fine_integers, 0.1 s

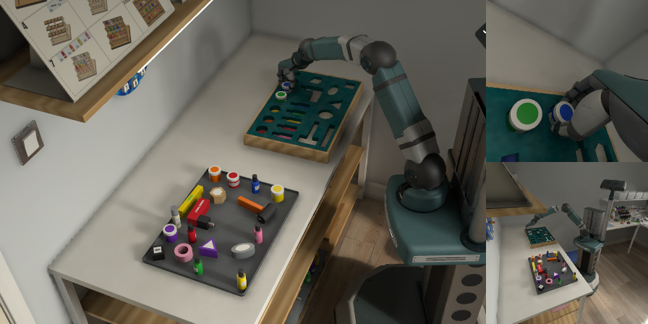R 433 -573 63, 2 -1 -100, 51 -86 2, 32, tips 15 21 124, 21 68 126, 4 69 125. Base. Camera 482 1290 1338, 5 -75 -66, -100 -2 -6
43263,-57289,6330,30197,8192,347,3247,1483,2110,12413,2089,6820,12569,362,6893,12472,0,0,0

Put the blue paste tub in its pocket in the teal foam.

43301,-57310,6376,30189,8196,360,3425,1481,1952,12413,2090,7022,12569,361,7095,12474,15,0,5
